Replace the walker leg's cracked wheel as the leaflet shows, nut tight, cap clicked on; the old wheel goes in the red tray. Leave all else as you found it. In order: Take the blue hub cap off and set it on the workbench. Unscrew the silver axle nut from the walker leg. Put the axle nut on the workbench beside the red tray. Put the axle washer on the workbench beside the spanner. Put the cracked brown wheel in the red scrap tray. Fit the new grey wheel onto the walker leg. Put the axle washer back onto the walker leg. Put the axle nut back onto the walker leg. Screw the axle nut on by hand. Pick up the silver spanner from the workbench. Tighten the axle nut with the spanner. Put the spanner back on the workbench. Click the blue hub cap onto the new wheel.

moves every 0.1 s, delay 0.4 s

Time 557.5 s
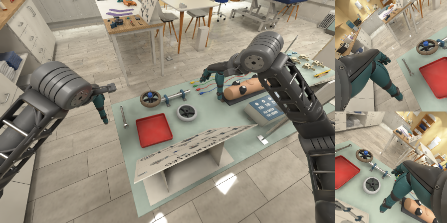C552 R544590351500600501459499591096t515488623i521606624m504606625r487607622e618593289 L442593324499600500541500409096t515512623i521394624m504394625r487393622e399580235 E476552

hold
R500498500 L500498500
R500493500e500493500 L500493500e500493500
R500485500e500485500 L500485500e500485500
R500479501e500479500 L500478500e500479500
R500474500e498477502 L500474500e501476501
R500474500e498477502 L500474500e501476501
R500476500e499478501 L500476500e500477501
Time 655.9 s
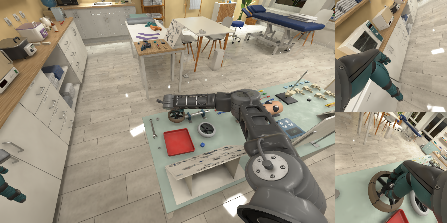C547 R512667406500600500561500579023t515526625i524563626m506565626r490540566e575589348 L396593276499600500586500449096t515512623i521394624m504394625r487393622e412580179 E440547

Rr500500497
Rr500500497
R500499500
R500494500r500501497
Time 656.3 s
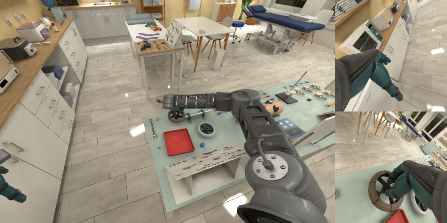C547 R512667406500600500561500579021t515528624i524563625m506565626r490540563e575589348 L396593276499600500586500449096t515512623i521394624m504394625r487393622e412580179 E440547

R500488501
R500482501t501516496i498492498r500501498
R499479500t501515496r500501498
R500477500r500501499
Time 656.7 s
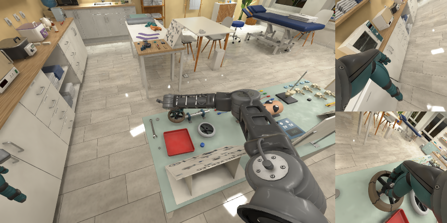C547 R512667406500600500561500579021t515528624i524563625m506565626r490540559e575589348 L396593276499600500586500449096t515512623i521394624m504394625r487393622e412580179 E440547

R500477500t501517495i499491497m500490496r500501499
R500479495500498500500t502519494i499490497m500489496
R500483488499496500500t502521493m500488495r500501500
R501489473499491500500
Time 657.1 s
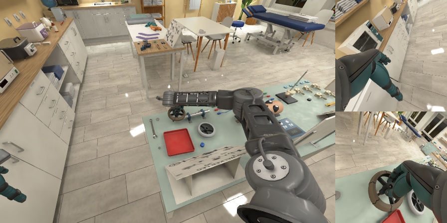C547 R512659406500600500561500579021t515528625i524563626m506565626r490542556e577586349 L396593276499600500586500449096t515512623i521394624m504394625r487393622e412580179 E440547

R502494460500487500500
R503497453500485500500m499488495
R502499453499484500500
R502503455499484500500
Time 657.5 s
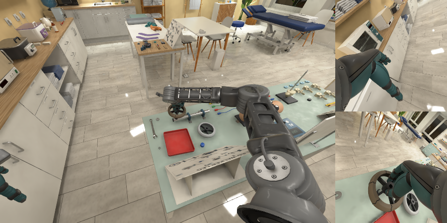C547 R512651403500600500557500582020t515528624i525562626m507564626r490543556e582581348 L396593276499600500586500449096t515512623i521394624m504394625r487393622e412580179 E440547

R502508457499485500500
R502518462499487500500
R501527468500490500500
R501533473500491500500
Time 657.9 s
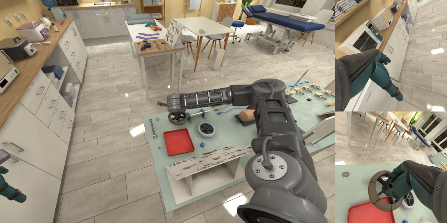C547 R513650384500600500538500593020t515528624i525562626m506564626r490543556e590573345 L396593276499600500586500449096t515512623i521394624m504394625r487393622e412580179 E440547

R501535477499492500500
R500533485
R500529493
R500527498500500501500
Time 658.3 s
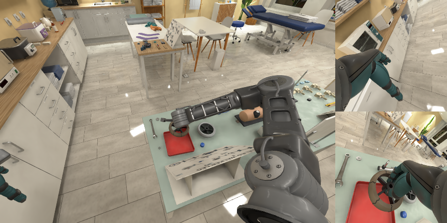C547 R514659368500600500521500598020t515528624i525562626m506564626r490543556e591573344 L396593276499600500586500449096t515512623i521394624m504394625r487393622e412580179 E440547

R500524500
R500515500
hold
hold
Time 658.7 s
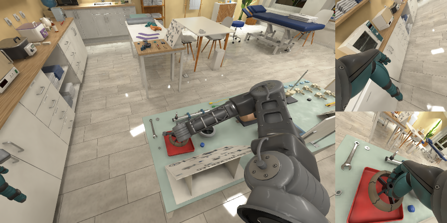C547 R514673363500600499515501599020t515528624i525562626m506564626r490543556e588579345 L396593276499600500586500449096t515512623i521394624m504394625r487393622e412580179 E440547

hold
hold
hold
R500502501
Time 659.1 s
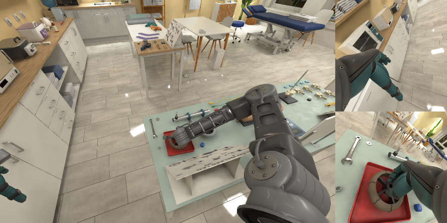C547 R514678363500600499515501599020t515528624i525562626m506564626r490543556e587582345 L396593276499600500586500449096t515512623i521394624m504394625r487393622e412580179 E440547

R500504501
R500505500
R500505499
R500506500
R500499500
hold
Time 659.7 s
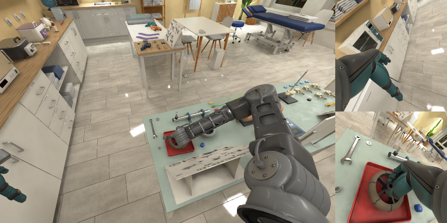C547 R514679363500600499515501599020t515528624i525562626m506564626r490543556e587583345 L396593276499600500586500449096t515512623i521394624m504394625r487393622e412580179 E440547

hold
R500500500
hold
hold
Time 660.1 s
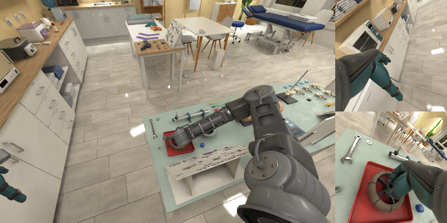C547 R514680363500600500515501599020t515528624i524562625m506564625r490543556e587583345 L396593276499600500586500449096t515512623i521394624m504394625r487393622e412580179 E440547

Rt502519494m499490496
Rt501509498i499496499m500496499
Rt500499500i500501500m500501500
Rt500497500i500503500m500503500
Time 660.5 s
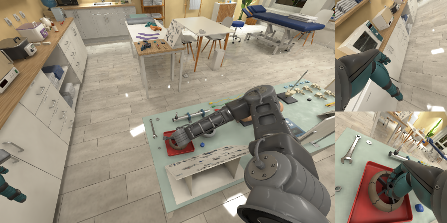C547 R514680363500600500515501599020t515528624i524562625m506564625r490543556e587583345 L396593276499600500586500449096t515512623i521394624m504394625r487393622e412580179 E440547

Rt500496500i500504500m500504500
Rt500490500i500513500m500511500r500499503
Rt500493500m500512500r500498506
Rt500497500i499510499m500506499r500497507
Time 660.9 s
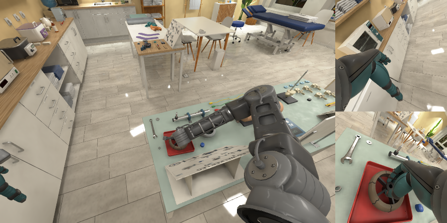C547 R514680363500600500515501599024t516525624i525564626m506566626r490543556e587583345 L396593276499600500586500449096t515512623i521394624m504394625r487393622e412580179 E440547

Ri499505499m500501500r500498506
hold
Rm500499500r500500502
R501499500i499500500
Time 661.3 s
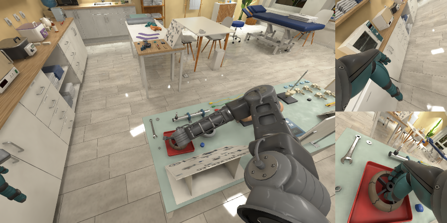C547 R514680363500600499515501599043t515518624i524576625m506577625r490541562e587583345 L396593276499600500586500449096t515512623i521394624m504394625r487393622e412580179 E440547

R501497500m500499500r500500501
R500489500i500499501
R499480500i500498501
R500475501i501497500
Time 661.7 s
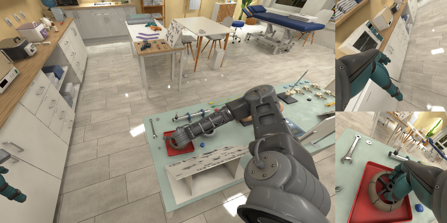C547 R514680363500600500515500599043t515519624i524578625m506576625r490540565e587583345 L396593276499600500586500449096t515512623i521394624m504394625r487393622e412580179 E440547

R502473500
R511469504500501500500
R524465508500502499500t500501500i500499500m500499500
R534465512500503499500t500504499m500498499
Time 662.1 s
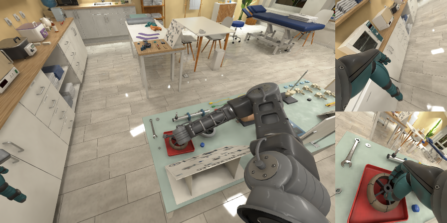C547 R514673363500600500515501599042t515519624i523576626m506575625r490540566e589578345 L396593276499600500586500449096t515512623i521394624m504394625r487393622e412580179 E440547

R539468513500504500500t500501500m500499500
R543477514500505500500
R547486516500506500500
R549494517500506500500
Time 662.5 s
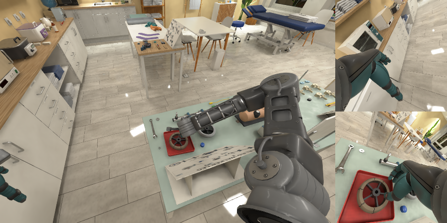C547 R523659366500600500518500598039t516520624i524574625m506574625r490540566e596564341 L396593276499600500586500449096t515512623i521394624m504394625r487393622e412580179 E440547

R551498518500506500500
R552503517500506500500e511480480
R551508517500506500500
R549515516500505500500
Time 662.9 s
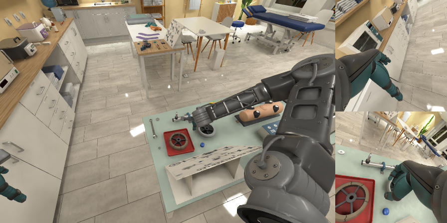C547 R542652372500600500525500597039t515520624i524574625m506574625r490540566e604546331 L396593276499600500586500449096t515512623i521394624m504394625r487393622e412580179 E440547

R547520516500505499500
R534516511500504499500
R515508505
hold
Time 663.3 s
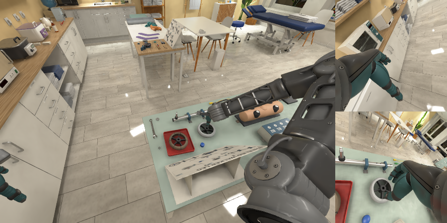C547 R563655380500600500533500594039t515520624i524574625m506574625r490540566e608539325 L396593276499600500586500449096t515512623i521394624m504394625r487393622e412580179 E440547

hold
hold
hold
R492512503500505500500
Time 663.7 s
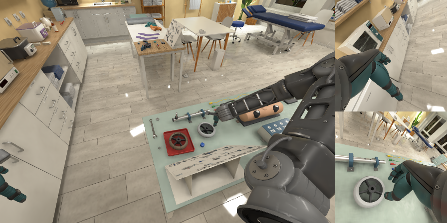C547 R572659383500600500537500593039t515520624i524574625m506574625r490540566e608540325 L396593276499600500586500449096t515512623i521394624m504394625r487393622e412580179 E440547

R485524506500510500500
R480530507500512500500
R483529507501511500500
R488525505501508500500
R494521503
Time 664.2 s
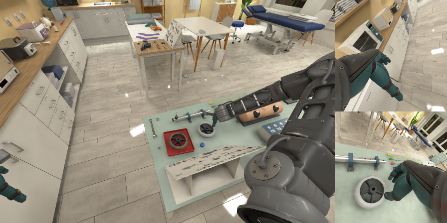C547 R569664384500600500543500590039t515520624i524574625m506574625r490540566e606546329 L396593276499600500586500449096t515512623i521394624m504394625r487393622e412580179 E440547

R499519501500502500500
R500517500
R500511500
hold
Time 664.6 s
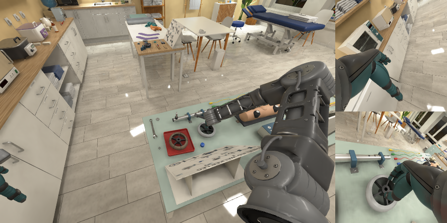C547 R564675386500600500553500585039t515520624i524574625m506574625r490540566e602557337 L396593276499600500586500449096t515512623i521394624m504394625r487393622e412580179 E440547

hold
Rt500505500i500496500m500495500
hold
Rt500505500i500496500m500495500
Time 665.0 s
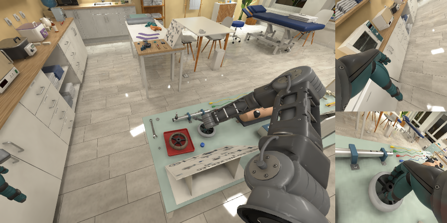C547 R564680386500600500554500584039t515520624i524574625m506574625r490540566e600561338 L396593276499600500586500449096t515512623i521394624m504394625r487393622e412580179 E440547

Rt500504500i500496500m500495500
Rt499504500i500496500m500495500
Rt499499500i500496500m500495500
Ri500496500m500499500
Ri500496500
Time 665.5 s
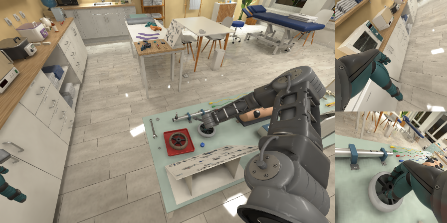C547 R564680386500600500554500584029t516525625i524570625m506568625r490540566e600561338 L396593276499600500586500449096t515512623i521394624m504394625r487393622e412580179 E440547

Ri500496500
Ri500496500
hold
Rt501508498i499498499m500496498r500500499
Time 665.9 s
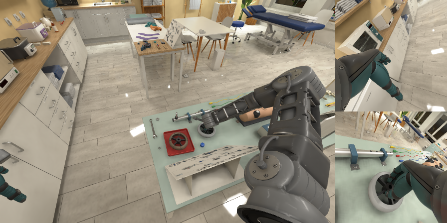C547 R564680386500600500554500584025t515524625i524564625m506565626r490540566e600561338 L396593276499600500586500449096t515512623i521394624m504394625r487393622e412580179 E440547

Rt501512498i499497499m500495498r500500497
hold
Rt501511498i499495499m500495499r500500497
Rt501512497i499494498m500494498r500500497
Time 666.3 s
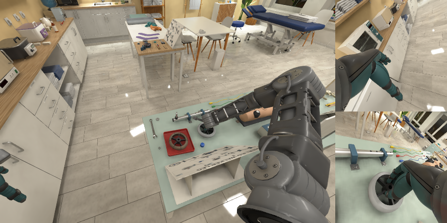C547 R564680386500600500554500584023t515524624i524561625m506564625r490540566e600561338 L396593276499600500586500449096t515512623i521394624m504394625r487393622e412580179 E440547

Rt501513497i499493498m500493498
Rt501515496i499492497m500492497r500500497
hold
R500499500i499493498r500501497
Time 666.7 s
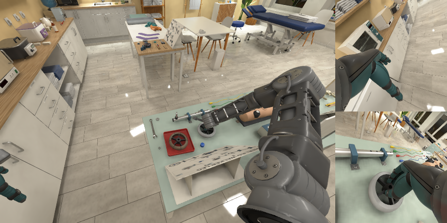C547 R564680386500600500554500584021t515526624i524562625m506564625r490540562e600561338 L396593276499600500586500449096t515512623i521394624m504394625r487393622e412580179 E440547

R500493500
R500485500
R500475500r500501499
R499467501
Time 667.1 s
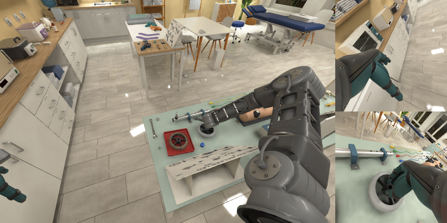C547 R564680386500600500554500584021t515526624i524561625m506563625r490540558e600561338 L396593276499600500586500449096t515512623i521394624m504394625r487393622e412580179 E440547

R494463503t501517496i499492498m499491497r500501499
R488464505t501519495i498491497m499490496r500501499
R480466508t501521494i498490497m500489496r500501499
R473468511500501500500
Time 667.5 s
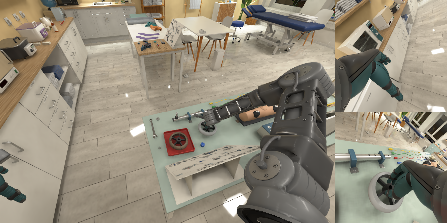C547 R564670386500600500554500584021t515526624i524561625m506564625r490542557e603554335 L396593276499600500586500449096t515512623i521394624m504394625r487393622e412580179 E440547

R469473513500502500500t502520494
R466479514500502500500m499489495
R463487515500502500500
R460493516500502500500
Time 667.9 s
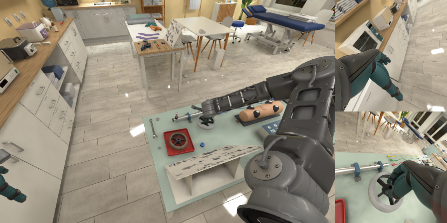C547 R556656389500600500554500584020t514527624i524561625m507564626r490543556e604551333 L396593276499600500586500449096t515512623i521394624m504394625r487393622e412580179 E440547

R458497517500502500500
R458499517500502500500
R458500517500502500500
R458501517
